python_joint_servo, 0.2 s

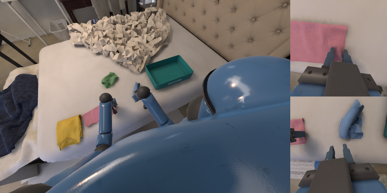R joints -13 -9 128 -1 -96 3, 438 -136 121, 40 7 -91, 17 -98 0, 29. L joints -21 9 94 -5 -94 18, 502 76 26, 17 3 -98, -3 -100 -4, 29. Torso joints 586. Base. Camera 88 -29 809, 42 -21 -88, -45 -89 0
right.servo_j([-0.233, -0.154, 2.238, -0.023, -1.667, 0.050])
right.gripper.move(0.029)
left.servo_j([-0.367, 0.154, 1.635, -0.092, -1.637, 0.317])
left.gripper.move(0.029)
torso.move(0.586)
base.move(0.000, 0.000, 0.000)

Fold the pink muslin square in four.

left.servo_j([-0.355, 0.146, 1.641, -0.080, -1.631, 0.304])
left.gripper.move(0.026)
